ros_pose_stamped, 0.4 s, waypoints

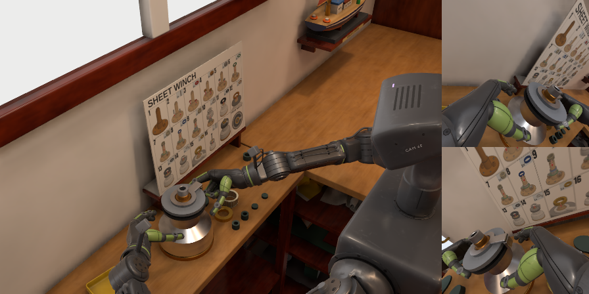R 529 -31 102, 13 89 -44, 99 -16 -3, 88, tips 15 -4 124, 23 98 125, 6 98 125, -10 40 66, -22 39 59. L 543 95 107, -12 -90 -43, -99 12 2, 88, tips 15 5 125, 24 -98 125, 7 -98 125, -10 -41 66, -21 -39 60. Base. Camera -53 669 979, 47 -64 -61, -81 -59 0
right_pose: {position: {x: 0.5285, y: -0.0312, z: 0.1016}, orientation: {x: -0.652, y: -0.544, z: -0.395, w: 0.350}}
right_gripper: {position: 0.0876}
right_thumb: {thumb_x: 0.0147, thumb_y: -0.0042, thumb_z: 0.1241}
right_index: {index_x: 0.0234, index_y: 0.0984, index_z: 0.1248}
right_middle: {middle_x: 0.0065, middle_y: 0.0984, middle_z: 0.1253}
right_ring: {ring_x: -0.0098, ring_y: 0.0401, ring_z: 0.0657}
right_little: {little_x: -0.0217, little_y: 0.0392, little_z: 0.0591}
left_pose: {position: {x: 0.5431, y: 0.0954, z: 0.1072}, orientation: {x: 0.565, y: -0.628, z: 0.348, w: 0.407}}
left_gripper: {position: 0.0882}
left_thumb: {thumb_x: 0.0151, thumb_y: 0.0048, thumb_z: 0.1247}
left_index: {index_x: 0.0235, index_y: -0.0984, index_z: 0.1252}
left_middle: {middle_x: 0.0068, middle_y: -0.0984, middle_z: 0.1253}
left_ring: {ring_x: -0.0095, ring_y: -0.0405, ring_z: 0.0660}
left_little: {little_x: -0.0215, little_y: -0.0389, little_z: 0.0595}
base: {forward: 0.0000, left: 0.0000, turn_left: 0.000}

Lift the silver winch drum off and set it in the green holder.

right_pose: {position: {x: 0.5309, y: -0.0142, z: 0.1022}, orientation: {x: -0.652, y: -0.545, z: -0.395, w: 0.349}}
right_gripper: {position: 0.0758}
right_thumb: {thumb_x: 0.0147, thumb_y: 0.0018, thumb_z: 0.1241}
right_index: {index_x: 0.0234, index_y: 0.0914, index_z: 0.1248}
right_middle: {middle_x: 0.0065, middle_y: 0.0934, middle_z: 0.1253}
right_ring: {ring_x: -0.0098, ring_y: 0.0400, ring_z: 0.0657}
right_little: {little_x: -0.0215, little_y: 0.0392, little_z: 0.0592}
left_pose: {position: {x: 0.5403, y: 0.0730, z: 0.1053}, orientation: {x: 0.565, y: -0.628, z: 0.348, w: 0.407}}
left_gripper: {position: 0.0789}
left_thumb: {thumb_x: 0.0151, thumb_y: 0.0008, thumb_z: 0.1247}
left_index: {index_x: 0.0235, index_y: -0.0924, index_z: 0.1252}
left_middle: {middle_x: 0.0058, middle_y: -0.0934, middle_z: 0.1253}
left_ring: {ring_x: -0.0096, ring_y: -0.0406, ring_z: 0.0653}
left_little: {little_x: -0.0213, little_y: -0.0389, little_z: 0.0596}
base: {forward: 0.0000, left: -0.0002, turn_left: 0.000}
